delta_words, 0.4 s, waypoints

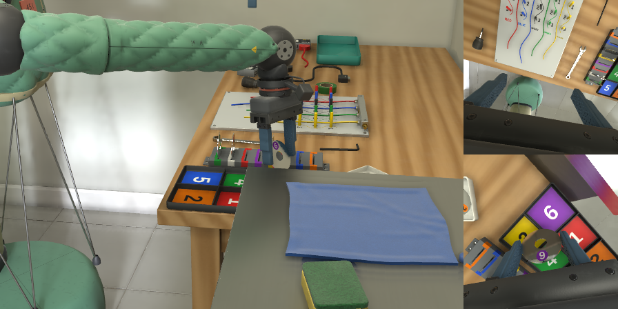R 97 515 1206, 8 99 -15, -65 -6 -76, 64. L 54 288 1655, 0 100 0, -6 0 -100, 110. Camera 606, 0 39 92, 100 -1 0

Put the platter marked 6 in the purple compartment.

R right 10 down 20 near 48 tipnear 5 cw 10 tipright 8 close 4 L away 1 tipaway 0
